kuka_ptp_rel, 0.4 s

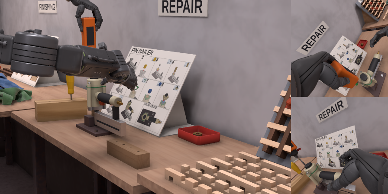R joints 93 87 -105 116 142 -23 9, 474 -237 196, -1 88 -47, 100 1 0, 71, tips 13 -3 105, 17 81 106, 4 81 105, -11 82 102, -23 82 89. L joints 137 20 -109 100 102 -59 55, 490 -29 352, 2 0 -100, -91 41 -2, 35, tips 18 -14 104, 14 -62 105, 2 -60 105, -11 -57 101, -24 -55 92. Torso joints 647. Base. Camera -239 -1509 422, 53 82 -19, 84 -54 0

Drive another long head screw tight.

R: PTP_REL {A1 0.00, A2 0.05, A3 -0.01, A4 0.06, A5 -0.01, A6 0.01, A7 -0.01}
R: GRIP(71.3)
L: PTP_REL {A1 0.04, A2 0.11, A3 -0.07, A4 0.32, A5 -0.15, A6 0.10, A7 0.23}
L: GRIP(19.7)
L: SET_thumb({thumb_x -2.0, thumb_y 0.0, thumb_z -1.0})
L: SET_index({index_x 0.4, index_y 1.6, index_z -1.4})
L: SET_ring({ring_x -0.5, ring_y 1.3, ring_z 0.1})
